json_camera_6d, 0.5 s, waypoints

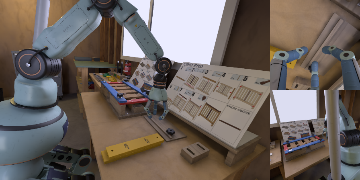R 103 128 617, -8 96 28, 92 -4 40, 40, tips 0 -28 147, 25 14 147, -25 14 147. Base. Camera 340, 8 -96 -28
{"arm": {"position": [0.103, 0.128, 0.617], "rotation": [-0.393, -0.290, 0.873, 0.916, -0.042, 0.399], "gripper": 0.040, "thumb": [0.000, -0.028, 0.147], "index": [0.025, 0.014, 0.147], "middle": [-0.025, 0.014, 0.147]}, "base": [0.000, 0.000, 0.000]}

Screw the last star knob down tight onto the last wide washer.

{"arm": {"position": [0.168, 0.165, 0.569], "rotation": [-0.329, -0.291, 0.898, 0.941, -0.019, 0.339], "gripper": 0.040, "thumb": [0.000, -0.028, 0.147], "index": [0.025, 0.014, 0.147], "middle": [-0.024, 0.014, 0.147]}, "base": [0.000, 0.000, 0.000]}
